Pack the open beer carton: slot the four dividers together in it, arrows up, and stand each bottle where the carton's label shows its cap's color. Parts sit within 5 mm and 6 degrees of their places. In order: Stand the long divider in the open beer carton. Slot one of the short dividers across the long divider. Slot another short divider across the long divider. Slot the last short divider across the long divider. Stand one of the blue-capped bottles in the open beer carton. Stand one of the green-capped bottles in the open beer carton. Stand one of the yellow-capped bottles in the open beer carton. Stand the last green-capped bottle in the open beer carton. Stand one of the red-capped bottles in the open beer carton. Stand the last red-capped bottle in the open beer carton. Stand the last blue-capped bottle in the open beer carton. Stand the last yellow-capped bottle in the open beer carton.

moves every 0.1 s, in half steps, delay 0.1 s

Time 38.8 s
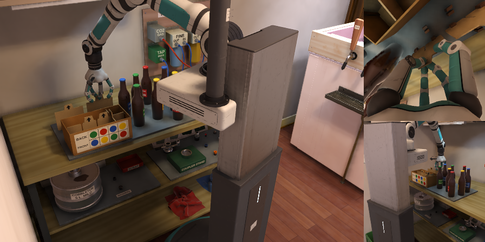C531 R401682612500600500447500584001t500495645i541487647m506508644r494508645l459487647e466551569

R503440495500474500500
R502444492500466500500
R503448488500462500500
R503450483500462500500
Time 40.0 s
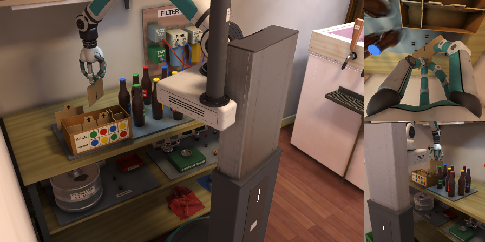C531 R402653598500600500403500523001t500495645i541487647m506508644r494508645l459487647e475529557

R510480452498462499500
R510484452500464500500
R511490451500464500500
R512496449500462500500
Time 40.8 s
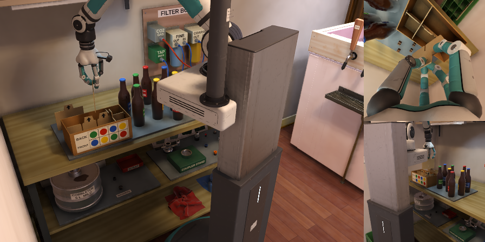C531 R405650575500600500406500465001t500495645i541487647m506508644r494508645l459487647e479521547

R510508459500470500500
R507506469500476500500
R507504481500486500500
R505500491500494500500
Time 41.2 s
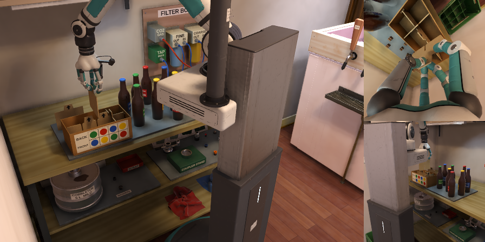C531 R407652568500600500414500449001t500495645i541487647m506508644r494508645l459487647e478520544

hold
hold
hold
R504510500501500498500
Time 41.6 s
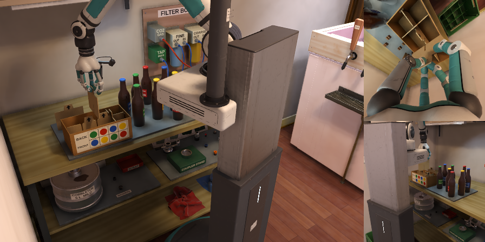C531 R407652568500600500415500448001t500495645i541487647m506508644r494508645l459487647e479520544

R504524500504498498500
R503530499504498498500
R502530501504500498500
R504528500
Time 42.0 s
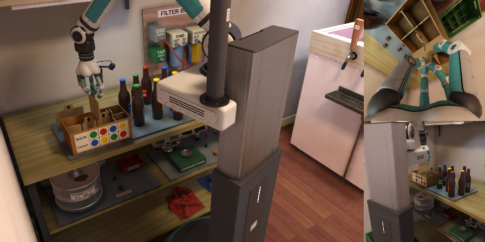C531 R407659568503600503415504448001t500495645i541487647m506508644r494508645l459487647e475524544

R504526500
R503530499
R503536499
R503546499
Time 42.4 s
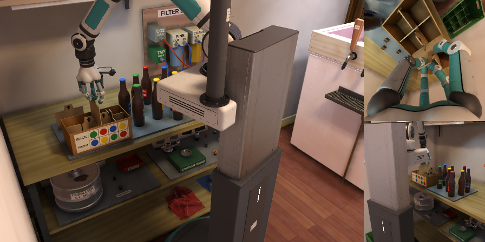C531 R407665568503600503415504448001t500495645i541487647m506508644r494508645l459487647e472527545

R504556500
R504562500
R504558500
R503542499
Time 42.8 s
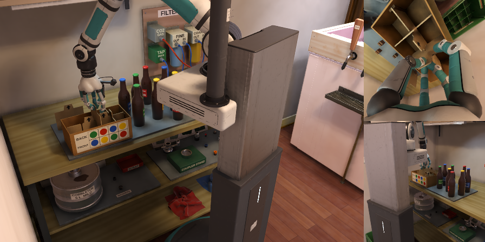C531 R407677568503600503415504448001t500495645i541487647m506508644r494508645l459487647e466534547

R503524499
R504510500
R504502500
hold
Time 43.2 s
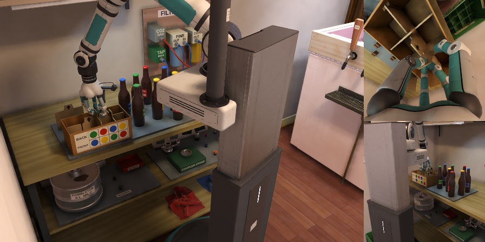C531 R407680568503600503415504448001t500495645i541487647m506508644r494508645l459487647e465536547

hold
Rt500491500m504505500r496505500
hold
Rm504505500r496505500
Rt500489501m504505500r496505500
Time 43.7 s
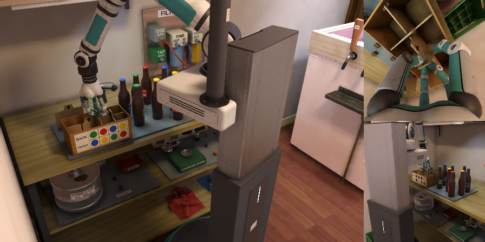C531 R407680568503600503415504448014t500487645i541487647m510513644r491513644l459487647e465536547

Rt500493502m502504502r497504502
Rt500496502m501502502r499502502
Rt500500501m500500502
hold
Rt500501500m499499501
hold
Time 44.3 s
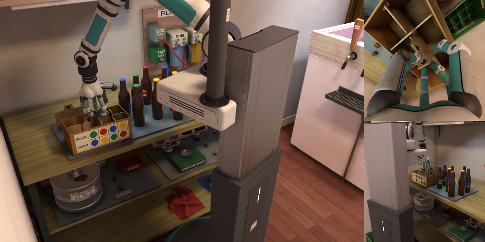C531 R407680568503600503415504448021t500482647i541487647m511515647r489515646l459487647e465536547

hold
R503482499r500499501
R502468501
R498464503499500502500
R492470509
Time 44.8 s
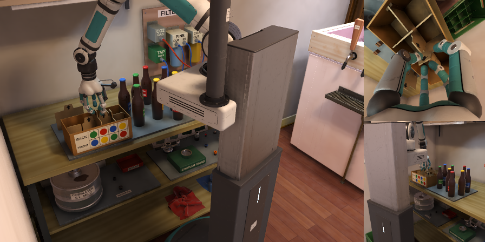C531 R407675568502600503415503448021t500482647i541487647m511515647r489515647l459487647e467533547

R478480522496500502500
R467490532496500502500
R470498531496500502500
R478502522
